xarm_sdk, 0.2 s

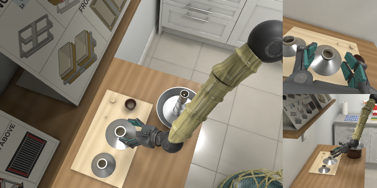R 877 59 102, 82 4 -57, 6 -100 0, 80. Camera 668 297 1196, 20 -35 -91, -90 -44 -2
arm.set_servo_cartesian([877.1, 58.9, 101.8, 179.7, -55.4, 3.4])
arm.set_gripper_position(608)

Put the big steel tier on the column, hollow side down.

arm.set_servo_cartesian([882.7, 59.1, 97.6, 179.7, -55.4, 3.5])
